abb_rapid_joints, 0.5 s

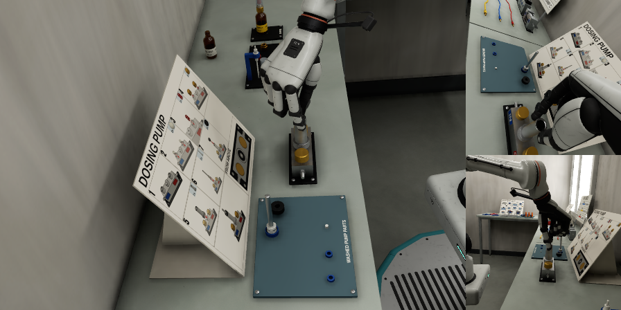R joints 35 -6 109 14 83 -110, 489 -135 126, 1 -1 -100, 77 64 0, 3, tips 6 46 177, 36 77 179, 9 64 99, -14 59 88, -31 58 79. Torso joints 353. Camera 636 726 793, 1 -76 -65, -99 10 -14
MoveAbsJ [34.9,-6.1,108.8,14.3,82.9,-109.8], vmax, fine, tool0;
g_MoveTo 2.7;
Set_thumb [5.9,46.2,177.3];
Set_index [36.0,76.9,178.9];
Set_middle [9.4,63.6,99.1];
Set_ring [-14.1,58.8,87.6];
Set_little [-31.0,58.4,79.2];
Set_torso [352.6];

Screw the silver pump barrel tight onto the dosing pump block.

MoveAbsJ [34.8,-6.2,108.9,14.3,82.7,-109.7], vmax, fine, tool0;
g_MoveTo 0.0;
Set_thumb [25.7,59.1,172.3];
Set_index [26.0,67.8,172.9];
Set_middle [9.4,63.5,98.2];
Set_ring [-14.3,58.7,86.8];
Set_little [-30.6,58.4,79.2];
